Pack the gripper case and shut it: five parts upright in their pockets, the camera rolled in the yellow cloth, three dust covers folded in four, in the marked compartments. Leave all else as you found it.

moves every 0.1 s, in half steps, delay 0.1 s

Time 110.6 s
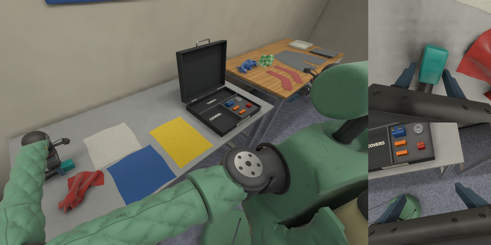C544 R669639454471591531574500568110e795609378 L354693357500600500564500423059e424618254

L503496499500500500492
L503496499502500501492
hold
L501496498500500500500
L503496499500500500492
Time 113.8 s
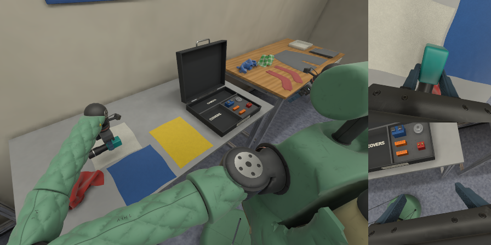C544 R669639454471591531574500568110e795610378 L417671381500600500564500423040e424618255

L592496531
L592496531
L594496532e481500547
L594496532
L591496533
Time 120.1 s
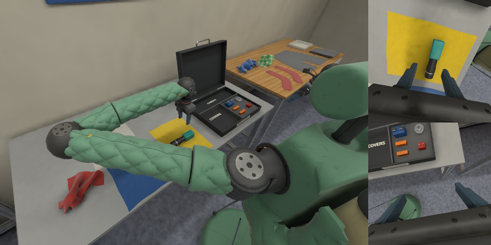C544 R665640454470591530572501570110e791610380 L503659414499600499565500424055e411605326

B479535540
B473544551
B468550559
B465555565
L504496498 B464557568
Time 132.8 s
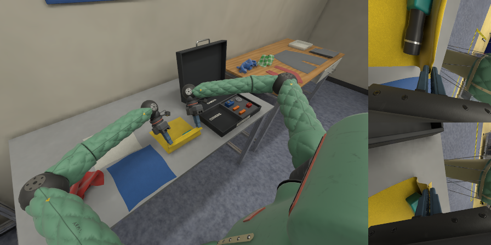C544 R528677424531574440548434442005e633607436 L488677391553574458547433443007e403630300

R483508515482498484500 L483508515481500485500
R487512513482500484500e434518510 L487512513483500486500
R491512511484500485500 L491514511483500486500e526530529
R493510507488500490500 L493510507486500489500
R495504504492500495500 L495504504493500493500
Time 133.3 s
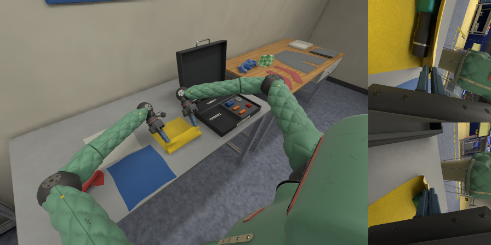C544 R525680428540560431538420453002e622610437 L485680395561560448539420454007e407636304

R498502499 L498502499
hold
R499496497 L499498497500500500500
hold
hold
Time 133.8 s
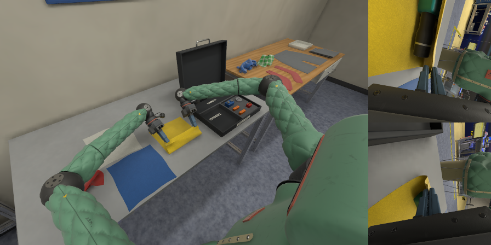C544 R524681428541557429537419455002e620611438 L484681395562557446537418456007e408637305

R498500499498500499500
R498502499 L498502499498500499500
R497506501498500496500 L496506502497500498500
R496508502498500496500 L496510502497500498500
R496508502 L496508502497500498500
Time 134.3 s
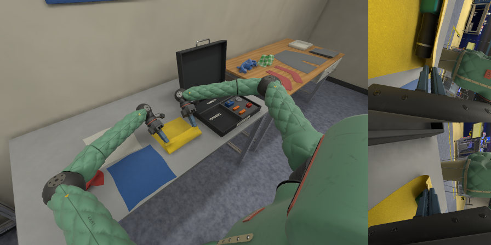C544 R524682429541556428536417457002e619612438 L484682396563555445536417457007e408638306

R497504501498500499500 L497506501
hold
hold
hold
R499498497500500500534 L499496497501500498529
R499498497
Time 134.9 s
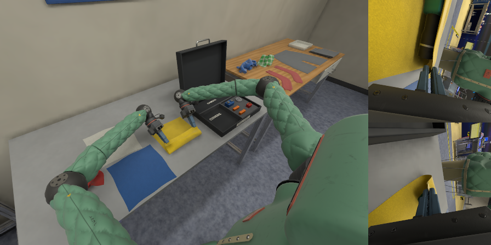C544 R523684429542555427535417457002e617613438 L483684397563554445535416458007e409639307

L499498497500500500500
hold
hold
hold
hold
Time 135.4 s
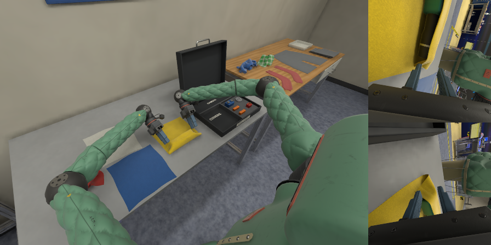C544 R523684429542554427535416458036e617613438 L483684397563554445535416458036e409639307

hold
R497496501 L496496502
R493494507 L491494506
R486492515 L486492515
R480490520e452502504 L480490520
R476488525 L478488526
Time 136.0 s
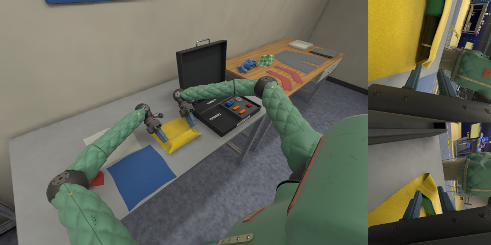C544 R521683432542554427535416458036e615613438 L481683399563554445535416458036e410639308

R476484525e442478501 L478486526502500501500
R476484525507500504500e452474500 L476486525507500504500
R476482525513500509500e464484500 L475484524512500510500
R476484525519500515500e478494500 L478484524517500514500
R478482526520498518500e484488499 L479480525521500516500
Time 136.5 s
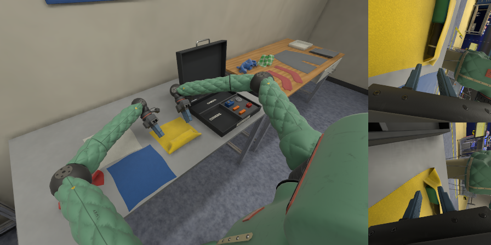C544 R514680440538562432540422452036e608606438 L474679408560562449540422452036e412633312

R479484525521500516500 L480484523521500519500
R479480522521500516500 L479480525520500518500
R485484516516500513500 L483486515516500513500
R490490508509500508500 L489492510510500507500
R493494503505500503500 L495494504505500503500
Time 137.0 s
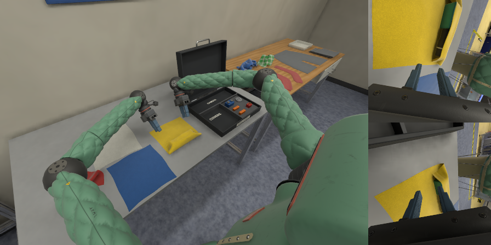C544 R510677446530575442548435441036e610602438 L470677413552575459548435441036e411626312

hold
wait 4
L501496496
hold
hold
hold
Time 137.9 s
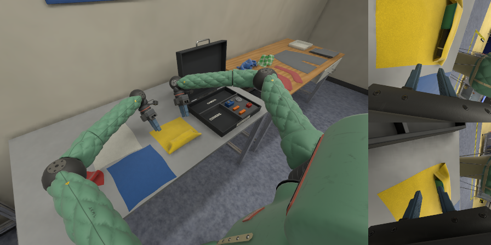C544 R509677446530576442549436441036e610602438 L470676413551576460549436441036e411626312

R497498501505500503500 L497500501505500503500
R495502504509500508497 L493502503509500508497
R491504511515500514500 L489504510516500513500
R486508517521500519500 L485508516521500519500
R482510520526500522500 L482512520526500522500
R481512521530500524497 L480512520530500524497
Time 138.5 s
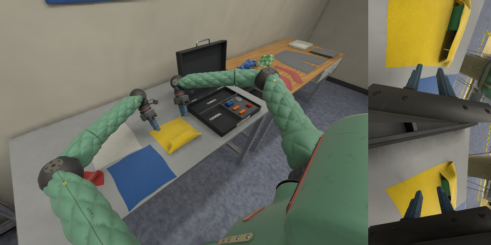C544 R507679450521585453555449434033e614601438 L467678416542585470555449434033e409622310

R480510523530500524500e510498499 L479510522530500524500
R480510523528500523500 L480510523530500524500
R481510521528500523500 L480510523528500523500e498484496
R481512521530502524496 L479512522530500524496
R482510520528502523500 L482510520528500523500
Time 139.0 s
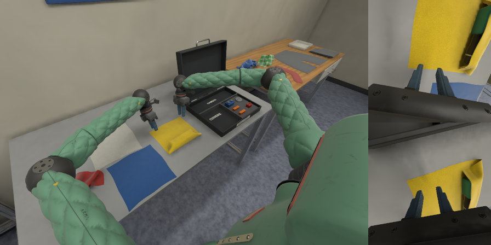C544 R502682455504596474562477425030e620600437 L462682422525597491562477425030e407618307

R485514516526500522500 L486516515526500522500
R489522510516500515500 L488522511517500514500
R494532506 L491532506
R496538502502500501500 L496538502
R497536501 L498536499
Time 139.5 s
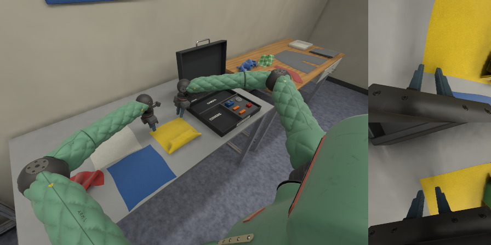C544 R499689460489599491564500423026e625604437 L458689427510599509564500423026e405618305

R499522497e479510503 L499524497
R501512496e482506502 L501512496
R501502496e482508502 L501504496
R502500497e483516504 L499502497
R501500498e483516504
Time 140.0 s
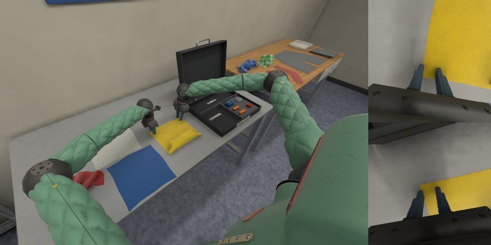C544 R498694460489599491564500423026e624604437 L458694427510599509564500423026e405620305

Re482506502
hold
hold
R499500497 L501500498
R499502497500500500496 L502500497500500500496
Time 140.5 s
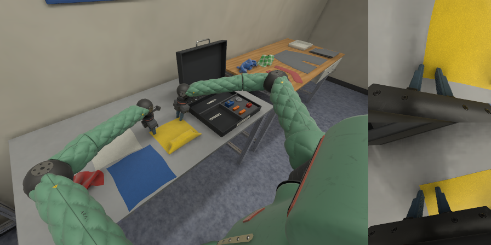C544 R499694460489599491564500423026e624604437 L458695427510599509564500423026e405620305

R501502496
R502502494500500500491 L502500494500500500496
R504502493 L502500494
R504502493500500500496 L502500494501500498495
R504502493 L504500493
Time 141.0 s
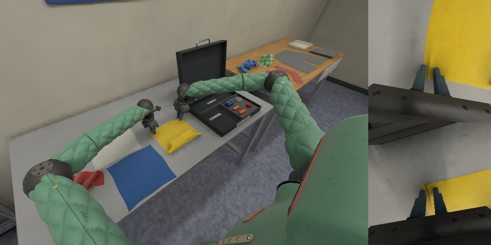C544 R499694459489599491564500423013e624604437 L459695426510599509564500423012e405620305

R504502493500500500497 L504500493500500500497
R504502493 L504500493
R504502493500500500497 L504500493500500500497
R504502491 L503500492
R504502491498500499495 L503500492500500500495
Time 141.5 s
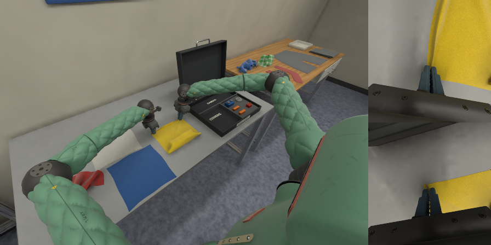C544 R500694458488599492564501423004e625604437 L460695425511599509564500423003e405620305

hold
R504502493 L502500494
L502500494
hold
R501502496
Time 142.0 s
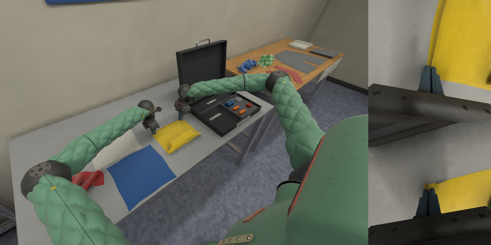C544 R500694458489599491563500423002e626604437 L460695425510599509564500423001e405620304

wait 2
R502494494 L502494497502500501500
R503486492502500501500 L503484495
R504468491503500502500 L505468492503500502500
R507452490505500503500 L508452488505500503500
R510444485507500504500 L510444485505500503500
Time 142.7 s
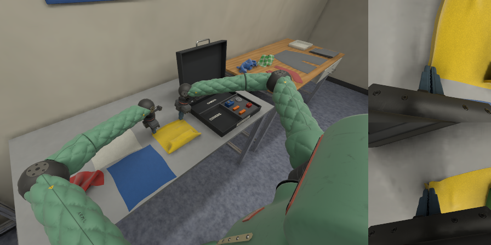C544 R501689457487599493563502423002e629602436 L461689424509599511564503423001e403617303

R511446483507500504500 L511446483505500503500
R512446482508498505500 L514448483507500507500e500472500
R513450480507500507500 L515450481509500508500e498472496
R517454478509500508500 L517452478509500508500e495476492
R519454474511500509500 L519454474510500507500e495480492
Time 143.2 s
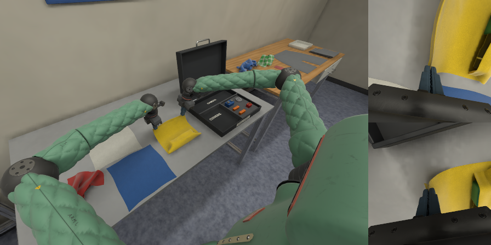C544 R504678453482598499563510423002e636599434 L464678420504598517563511423001e402610300

R521456471511500509500 L521458471511500509500e497476493
R524460468509500508500 L522460469511500509500
R525462466512500508500 L526462467511500509500
R525466466512500508500 L526466467511500509500
R526470464511500509500e536500488 L527472465511500509500
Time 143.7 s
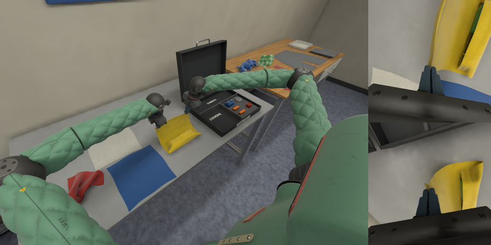C544 R511667445474596510562524425002e650597430 L471667412495596527562524425001e399600295

R528472464511500509500e538500486 L527474463512500508500
R531476460511500509500e540506486 L529476459512500508500
R531480460511500509500e536508485 L529480459511500509500
R531484460512500510500 L531484460512500510500
R528488464511500509500 L528488464511500509500
